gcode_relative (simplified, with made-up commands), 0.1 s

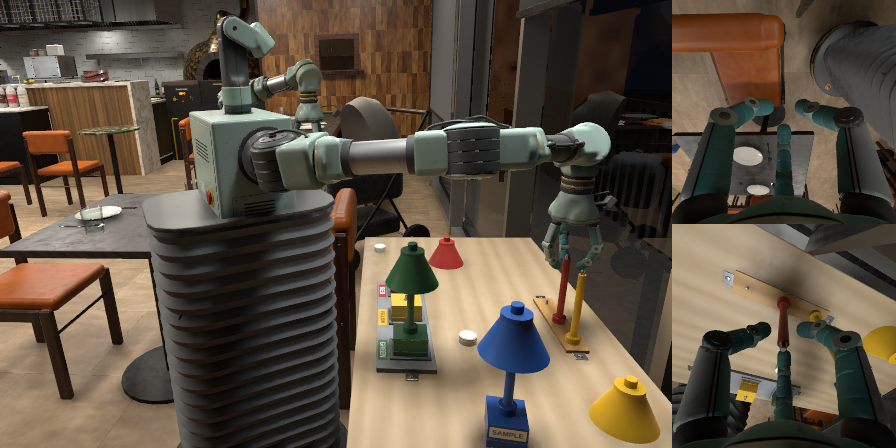R 569 -480 154, 0 0 -100, -61 -79 0, 35, tips 0 -25 147, 22 13 147, -22 13 147. L 354 378 289, 0 0 -100, -2 -100 0, 29, tips 0 23 146, 20 -11 146, -19 -11 146. Base. Camera -249 -1108 559, 40 86 -32, 90 -43 -3

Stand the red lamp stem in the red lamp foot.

T1 G91 G1 X0.0 Y0.0 Z0.0 A0.0 B0.0 C0.0 S35.6
T2 G91 G1 X0.0 Y0.0 Z0.0 A0.0 B0.0 C0.0 S29.0
